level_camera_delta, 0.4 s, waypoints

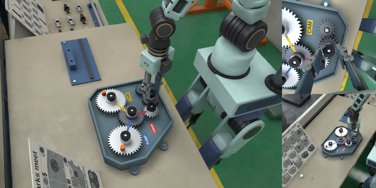R 90 726 652, 0 100 1, 71 0 70, 40. Base. Camera 828, 5 75 65, 100 -7 0

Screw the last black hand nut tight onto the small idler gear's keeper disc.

R499500500499500500479 B500500500
